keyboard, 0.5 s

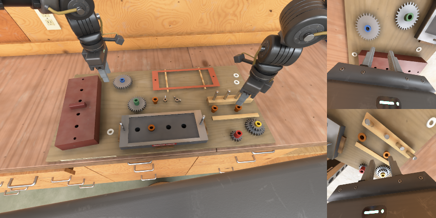R 299 449 343, -1 100 1, 62 0 79, 38. L -227 419 438, 0 100 0, 11 0 -99, 38. Base. Head -9 57. Camera 563, 0 84 55, 100 0 0

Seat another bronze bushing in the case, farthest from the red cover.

R> d15 f29 w4 e2
